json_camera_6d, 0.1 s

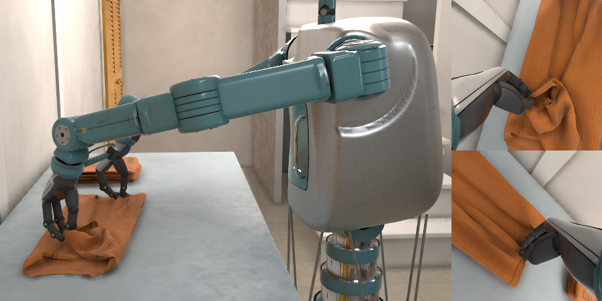R -275 113 1525, 30 93 22, -95 29 4, 0, tips 16 42 122, 21 56 125, 4 55 124. L -327 172 1213, 21 98 0, 80 -17 -57, 0, tips 16 -43 122, 21 -56 124, 4 -56 124. Base. Camera 1247, 1 -98 -22
{"right": {"position": [-0.275, 0.113, 1.525], "rotation": [0.024, 0.219, -0.975, -0.955, 0.294, 0.042], "gripper": 0.000, "thumb": [0.016, 0.042, 0.122], "index": [0.021, 0.056, 0.125], "middle": [0.004, 0.055, 0.124]}, "left": {"position": [-0.327, 0.172, 1.213], "rotation": [0.560, -0.118, 0.820, 0.802, -0.171, -0.572], "gripper": 0.000, "thumb": [0.016, -0.043, 0.122], "index": [0.021, -0.056, 0.124], "middle": [0.004, -0.056, 0.124]}, "base": [0.000, 0.000, 0.000]}

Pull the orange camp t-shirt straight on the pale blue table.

{"right": {"position": [-0.279, 0.115, 1.525], "rotation": [0.025, 0.219, -0.975, -0.955, 0.294, 0.041], "gripper": 0.000, "thumb": [0.017, 0.049, 0.120], "index": [0.021, 0.051, 0.122], "middle": [0.004, 0.054, 0.124]}, "left": {"position": [-0.329, 0.177, 1.214], "rotation": [0.566, -0.135, 0.813, 0.795, -0.170, -0.582], "gripper": 0.000, "thumb": [0.016, -0.047, 0.120], "index": [0.020, -0.051, 0.123], "middle": [0.004, -0.055, 0.123]}, "base": [0.000, 0.000, 0.000]}
